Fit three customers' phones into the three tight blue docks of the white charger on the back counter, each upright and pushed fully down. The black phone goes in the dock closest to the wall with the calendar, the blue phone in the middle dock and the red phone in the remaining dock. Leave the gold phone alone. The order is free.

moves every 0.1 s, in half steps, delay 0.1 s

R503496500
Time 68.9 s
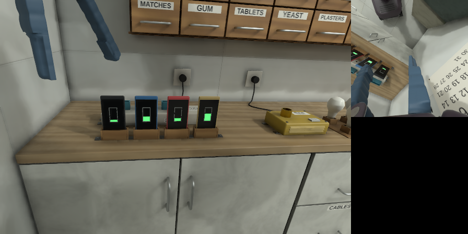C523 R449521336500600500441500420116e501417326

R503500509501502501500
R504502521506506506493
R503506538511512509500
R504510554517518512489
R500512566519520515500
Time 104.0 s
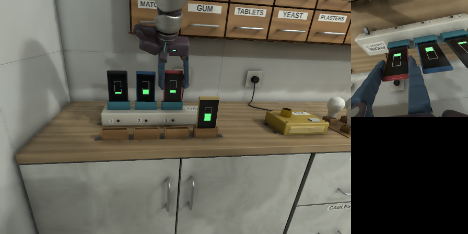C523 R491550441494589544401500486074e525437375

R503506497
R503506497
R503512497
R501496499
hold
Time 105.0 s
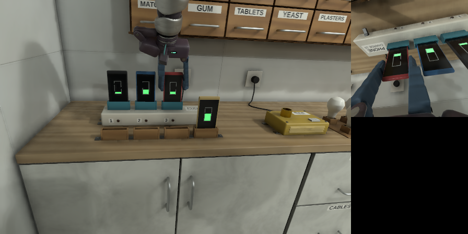C523 R490551441494589545401500486074e525438375

hold
hold
hold
R497496497
R492496497
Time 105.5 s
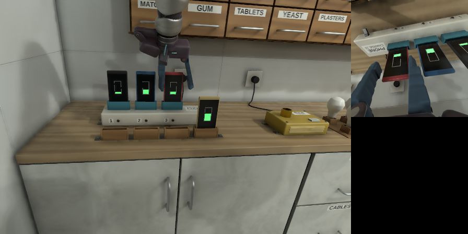C523 R491551441494589544401500486093e525438375

R490490490
R495480477
R502470465
R505468459
R505466456
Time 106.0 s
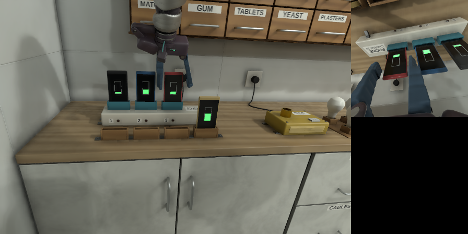C523 R489547437493589545401500485093e524435371

R507464455
R506456445
R507450432
R507438429
R510434430
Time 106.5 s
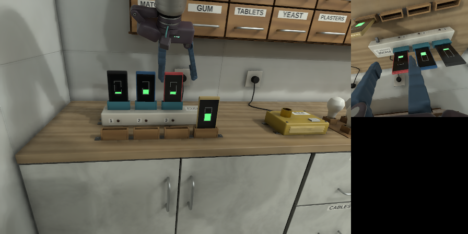C523 R491537423492589545401499485093e523422357

R506438442
R504456458
R501476477
R500490492
hold
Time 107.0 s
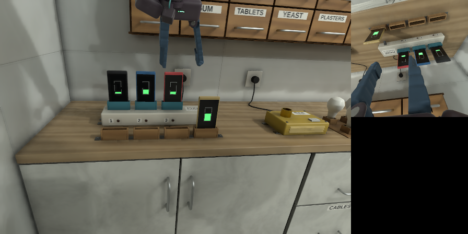C523 R493524410493589545401499485093e525409345

R501496499
hold
hold
hold
R504496499
hold
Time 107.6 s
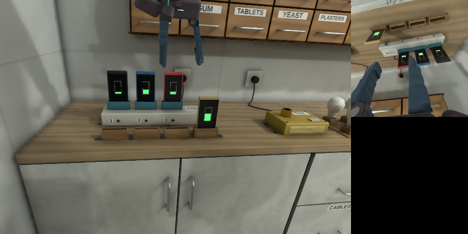C523 R493524410494589545401500486093e525409345

hold
hold
hold
hold
hold
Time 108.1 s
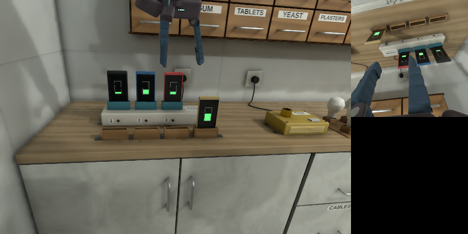C523 R494524410494589545401500486093e525409345

hold
hold
hold
hold
hold
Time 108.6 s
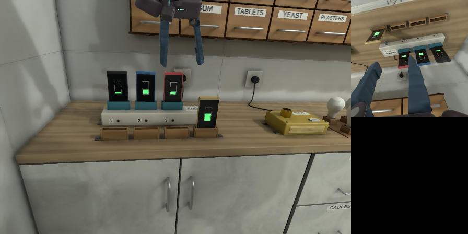C523 R494524410494589545401500486093e525409345

done
